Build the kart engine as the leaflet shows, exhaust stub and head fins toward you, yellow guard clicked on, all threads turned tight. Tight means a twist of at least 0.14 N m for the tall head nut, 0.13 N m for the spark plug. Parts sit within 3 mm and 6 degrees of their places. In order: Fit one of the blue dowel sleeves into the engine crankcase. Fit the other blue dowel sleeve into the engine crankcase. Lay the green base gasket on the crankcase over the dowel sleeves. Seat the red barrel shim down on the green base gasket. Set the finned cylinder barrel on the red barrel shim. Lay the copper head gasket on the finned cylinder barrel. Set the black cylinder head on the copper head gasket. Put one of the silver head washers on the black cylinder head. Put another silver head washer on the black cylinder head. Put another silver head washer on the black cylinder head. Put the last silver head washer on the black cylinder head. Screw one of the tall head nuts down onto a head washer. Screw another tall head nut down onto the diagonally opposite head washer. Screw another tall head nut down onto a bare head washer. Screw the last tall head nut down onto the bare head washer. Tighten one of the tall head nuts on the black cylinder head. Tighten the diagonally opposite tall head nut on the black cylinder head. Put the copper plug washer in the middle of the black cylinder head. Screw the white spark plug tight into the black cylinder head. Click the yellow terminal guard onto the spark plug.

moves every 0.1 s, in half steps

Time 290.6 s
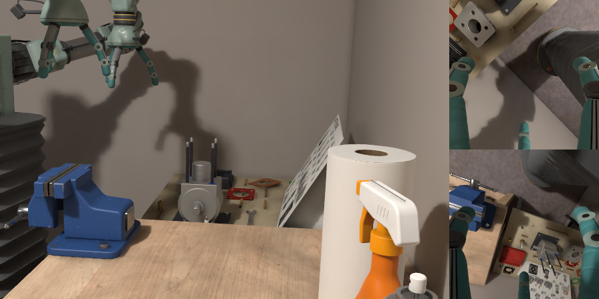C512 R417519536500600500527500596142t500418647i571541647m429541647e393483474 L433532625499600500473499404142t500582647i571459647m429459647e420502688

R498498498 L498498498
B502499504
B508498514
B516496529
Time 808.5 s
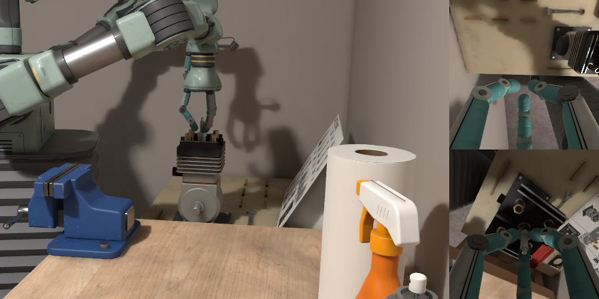C512 R487557591500600500600500499019t500483646i515509646m485509646e469494523 L485536644500600500543500410015t500515646i513492646m487492646e425487679

hold
hold
R497498497500502500500t500505500i496498500m504498500
hold
R497498497500506500500t500505500m504497500
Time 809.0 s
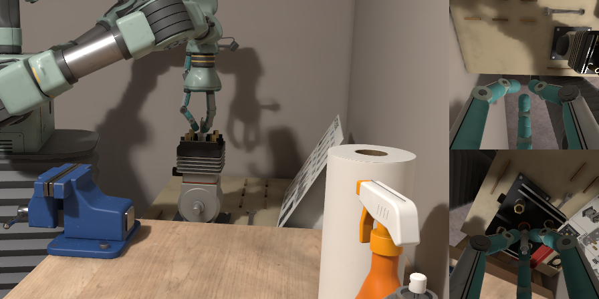C512 R487557591500600500600500499013t500486646i513508646m487507647e469494523 L485536644500600500543500410015t500515646i513492646m487492646e425487679

R498498498500512500500t500504500i496498500m504498500
R498498498500524500500t500502499i497498499m504498498
R498498498500542500500t500511494i485491491m515491491
R500498498500574500500t500519488i476486482m524486481e506514501
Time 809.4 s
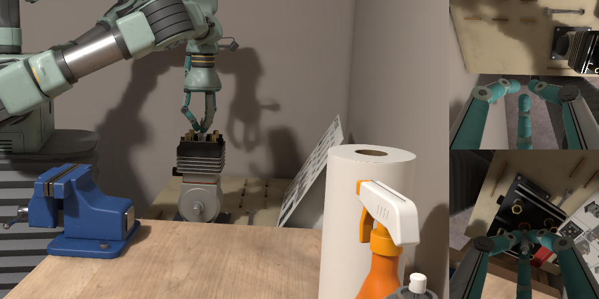C512 R487557591500600500599500489006t500489646i510506646m491505646e469494523 L485536644500600500543500410015t500515646i513492646m487492646e425487679

R498498498500606500500t500519488i476487482m524486482
R498496498502628500500t500518489i477488483m522487483
R498496498502640500500i476488483
R497496497502644500500t500519489i476488482m523486482
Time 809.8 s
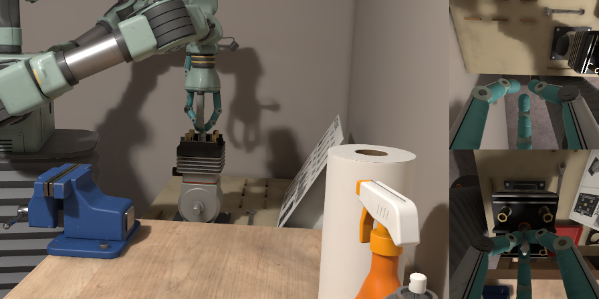C512 R487557591500600500576500435004t500490645i510505645m492505645e470496523 L485536644500600500543500410015t500515646i513492646m487492646e425487679

R499496496500646500500
R499496496500646500500
R499496496500646500500
R499496496500644500500
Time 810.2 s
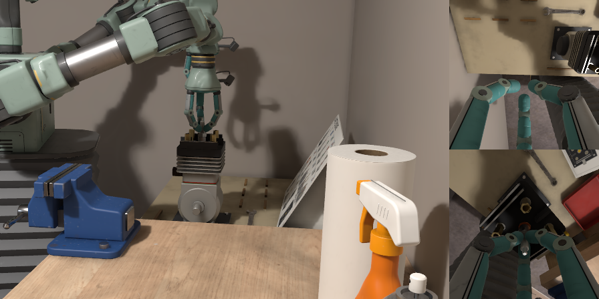C512 R487557591500600500508500400004t500490645i510505645m492505645e471497522 L485536644500600500543500410015t500515646i513492646m487492646e425487679

R499496496500644500500t500518489i476489483m522486483
R499496496500646500500
R497496497500646500500
R497496497500646500500
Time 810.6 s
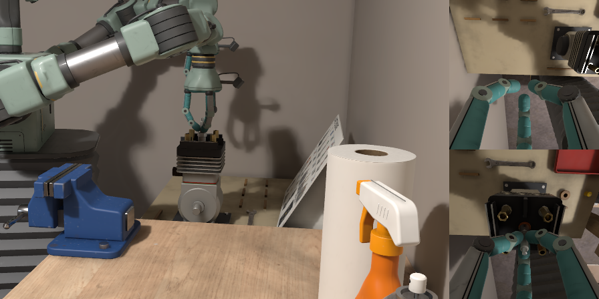C512 R487557591500600500436500423004t500490645i510505645m491505645e471498522 L485536644500600500543500410015t500515646i513492646m487492646e425487679

R497496497500646500500t500517490i477489484m521487484e507520503
R497496497500646500500
R497496497500646500500
R497494497500644500500
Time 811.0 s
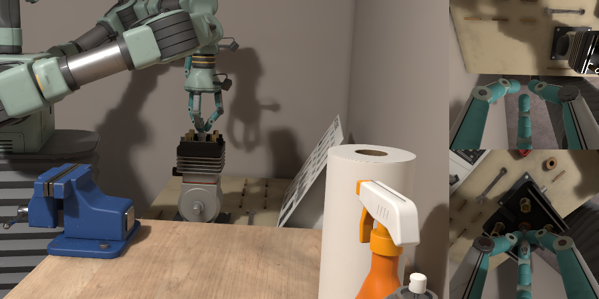C512 R487557591500600500400500490004t500490645i510505645m491505645e472501522 L485536644500600500543500410015t500515646i513492646m487492646e425487679

R497494497500644500500
R497494497500644500500
R497494497500646500500
R497496497500646500500
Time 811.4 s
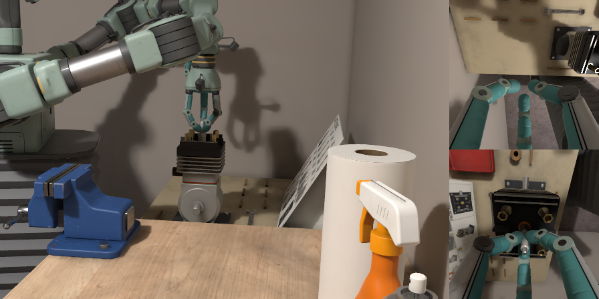C512 R488557591500600500422500562004t500490645i510505645m491505645e473503522 L485536644500600500543500410015t500515646i513492646m487492646e425487679

R495494497500646500500
R495494497500646500500
R495494497500646500500e510530506
R495494497500644500500
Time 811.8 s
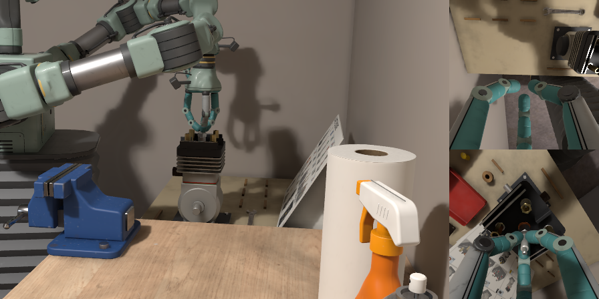C512 R487557591500600500488500599004t500490645i510505645m491505645e474506522 L485536644500600500543500410015t500515646i513492646m487492646e425487679

R497494497500638500500
R498494498500602500500
hold
hold
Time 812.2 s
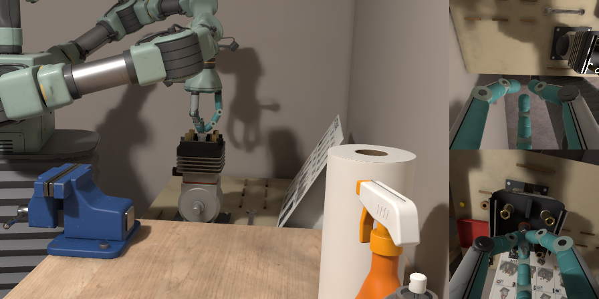C512 R487557591500600500547500588004t500490645i510505645m491505645e475510523 L485536644500600500543500410015t500515646i513492646m487492646e425487679

hold
hold
hold
R497494497502498500500t500509495i487495493m511493493
R497494497502492500500t500501500i499500500m501500500
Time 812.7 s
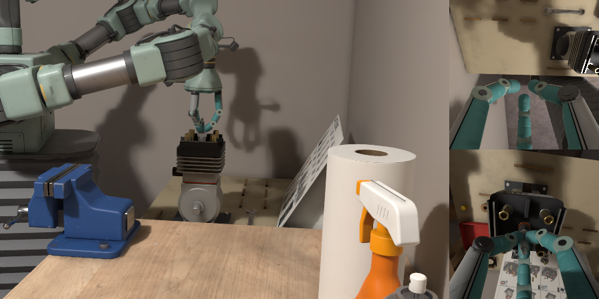C512 R487557591500600500550500587005t500490646i510505645m491505645e475510523 L485536644500600500543500410015t500515646i513492646m487492646e425487679

R497494497500480500500t500499500i501501500m499501500
R498496498500460500500t500498500i502501500m498501500
R498498498500428500500t500497499i503501499m497501499
R498498498500394500500t500497499m498501499
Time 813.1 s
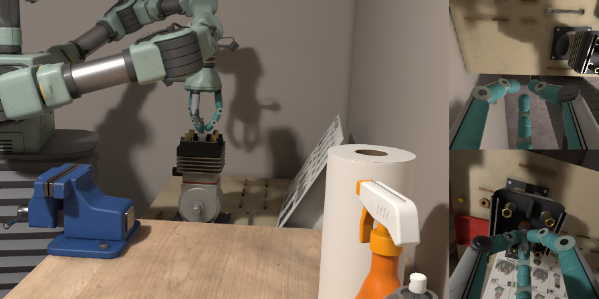C512 R487557591500600500534500594011t500487646i512506646m488506646e475509523 L485536644500600500543500410015t500515646i513492646m487492646e425487679

R497498497500372500500i501501500
R497498497500360500500t500497501i501501501m498502501
R497498497500356500500i501502501m498502501
R497498497500354500500t500498501i502501501m498501501
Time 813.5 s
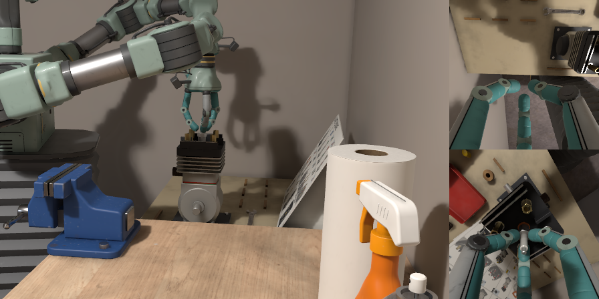C512 R487557591500600500465500594016t500484646i514508646m486508646e474505522 L485536644500600500543500410015t500515646i513492646m487492646e425487679

R497498497500354500500
R498498498500354500500t500499500i501501500
R498496498502354500500m499501500
R498496498500354500500
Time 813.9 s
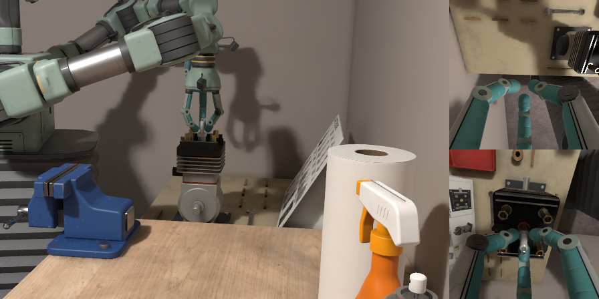C512 R487557591500600500409500542019t500483646i515509646m485508646e473502522 L485536644500600500543500410015t500515646i513492646m487492646e425487679

R499498496502354500500
R499498496500356500500
R497498497500356500500
R498498498500354500500
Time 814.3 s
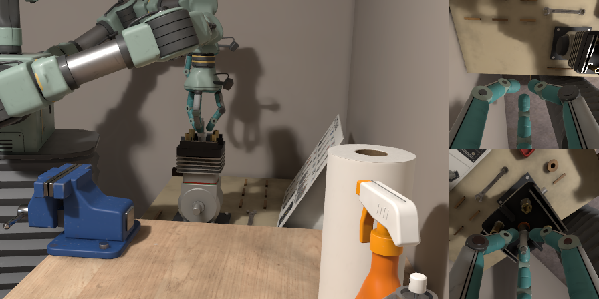C512 R487557591500600500406500466019t500482646i515509646m485509646e472499522 L485536644500600500543500410015t500515646i513492646m487492646e425487679

R498496498500354500500
R498496498502354500500
R497496497502354500500
R497498497502354500500
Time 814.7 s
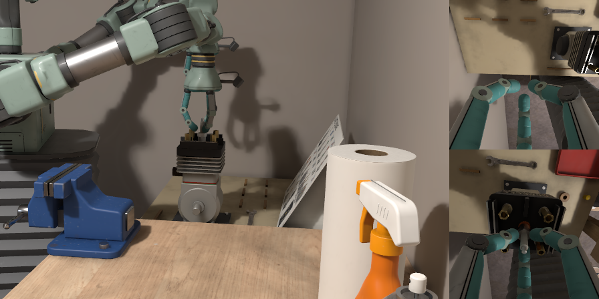C512 R487557591500600500457500410019t500482646i515509646m485509646e471497522 L485536644500600500543500410015t500515646i513492646m487492646e425487679

R497498497500354500500
R497498497500354500500
R498498498500354500500
R500498498500354500500
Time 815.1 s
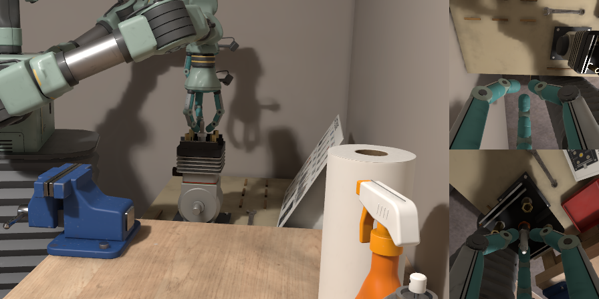C512 R487557591500600500533500406019t500482646i515509646m485509646e470496522 L485536644500600500543500410015t500515646i513492646m487492646e425487679

R498498498500354500500
R497498497500354500500
R497498497500354500500
R497496497500362500500
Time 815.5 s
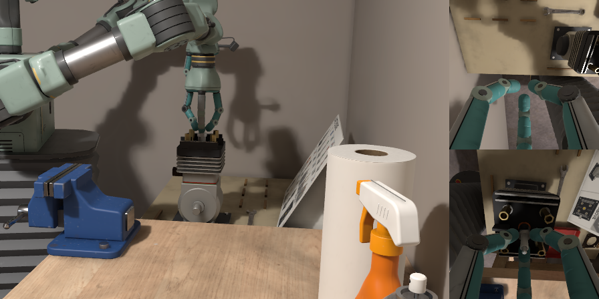C512 R487557591500600500590500456019t500482646i515509646m485509646e470495523 L485536644500600500543500410015t500515646i513492646m487492646e425487679

R498496498502398500500
R498496498502440500500
hold
hold
